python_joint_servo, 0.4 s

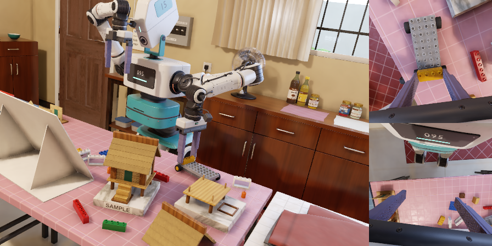R joints 146 9 -97 86 -35 97 -103, 303 13 1118, 0 0 -100, 0 100 0, 128. L joints 30 115 -38 122 106 -74 -78, 287 468 850, 0 0 -100, 100 -5 0, 62. Torso joints 244. Base. Camera 1203 1174 1371, -74 -60 -31, -66 74 13
right.servo_j([2.547, 0.159, -1.692, 1.499, -0.614, 1.691, -1.803])
right.gripper.move(0.128)
left.servo_j([0.530, 2.015, -0.666, 2.131, 1.851, -1.297, -1.358])
left.gripper.move(0.062)
torso.move(0.244)
base.move(0.000, 0.000, 0.000)

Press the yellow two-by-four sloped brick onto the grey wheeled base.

right.servo_j([2.547, 0.152, -1.692, 1.487, -0.613, 1.697, -1.805])
left.servo_j([0.522, 2.005, -0.675, 2.125, 1.847, -1.296, -1.360])
left.gripper.move(0.053)
torso.move(0.243)
